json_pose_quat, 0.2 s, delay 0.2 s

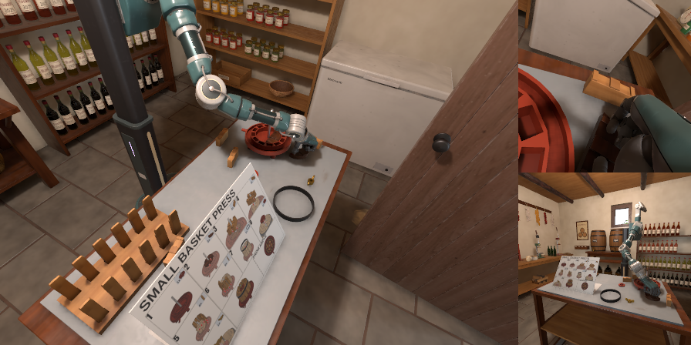R 195 -671 834, 5 7 -100, 90 -44 1, 19, tips 17 23 106, 17 71 108, 7 44 74, -10 41 66, -21 39 60. Base. Camera -654 -841 1549, 64 27 -72, 47 -88 8
{"arm": {"position": [0.195, -0.671, 0.834], "rotation": [0.016, -0.847, -0.530, -0.039], "gripper": 0.019, "thumb": [0.017, 0.023, 0.106], "index": [0.017, 0.071, 0.108], "middle": [0.007, 0.044, 0.074], "ring": [-0.010, 0.041, 0.066], "little": [-0.021, 0.039, 0.060]}, "base": [0.000, 0.000, 0.000]}

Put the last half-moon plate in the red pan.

{"arm": {"position": [0.195, -0.671, 0.825], "rotation": [0.015, -0.849, -0.527, -0.038], "gripper": 0.020, "thumb": [0.017, 0.023, 0.107], "little": [-0.022, 0.039, 0.059]}}
